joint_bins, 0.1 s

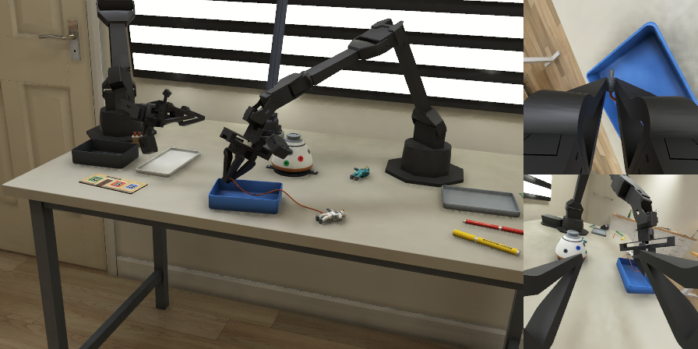R joints 34 12 134 118 70 11, 300 -106 153, 1 100 -4, 95 1 32, 66. L joints 49 29 85 -6 35 114, 444 40 60, 38 -35 -86, -77 40 -50, 8. Camera 1594 471 542, -89 -27 -36, -30 95 3

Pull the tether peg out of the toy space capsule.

128 128 128 128 128 128 255 128 128 128 128 128 128 13
